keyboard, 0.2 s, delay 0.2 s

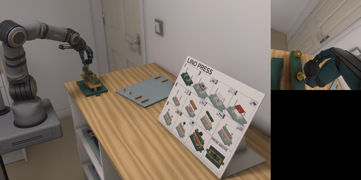R -290 549 1532, 5 99 13, 36 -14 92, 44, tips 12 12 104, 20 68 105, 6 68 105. Base. Camera 1652, -3 43 90, 100 7 0

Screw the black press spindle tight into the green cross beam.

> f8 x15
